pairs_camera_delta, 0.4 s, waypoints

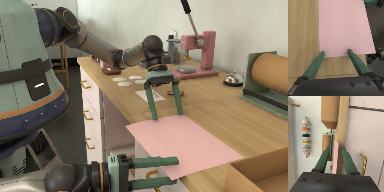R 60 164 587, 98 -4 21, -4 94 34, 39. L 75 56 844, 21 97 -14, -91 14 -38, 80. Camera 1239, 1 -94 -35

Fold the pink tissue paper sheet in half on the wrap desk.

R: position x=+0 y=+0 z=+0 rotation rx=+0.0 ry=+0.0 rz=+0.1 grip=-38 | L: position x=-2 y=+6 z=+2 rotation rx=+0.6 ry=-0.3 rz=-0.1 grip=+1
